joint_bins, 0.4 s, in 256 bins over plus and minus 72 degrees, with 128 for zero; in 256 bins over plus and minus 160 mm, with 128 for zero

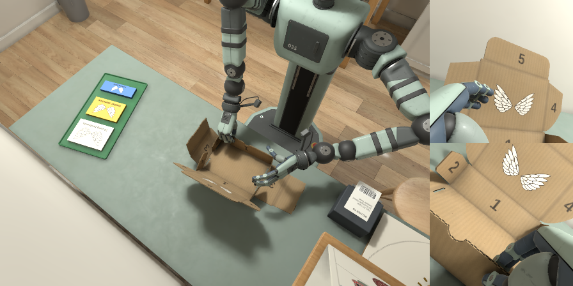R joints 135 -4 18 122 4 28 13, 480 -55 900, 2 25 -97, 100 6 4, 0, tips 14 32 104, 17 41 104, 7 42 104, -11 42 102. L joints 84 59 65 113 -21 13 -28, 541 90 982, 21 -94 -28, -98 -18 -11, 81, tips 12 26 94, 18 -104 95, 3 -105 96, -11 -105 93. Torso joints 720. Base. Camera 952 234 1878, -38 -30 -88, -58 82 -3

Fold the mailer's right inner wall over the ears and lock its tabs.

128 128 128 128 128 128 128 0 128 128 128 128 128 128 128 128 128 128 128 128 127 125 128 122 129 126 133 255 128 128 128 128 128 128 128 128 128 128 128 128 128 128 128 128
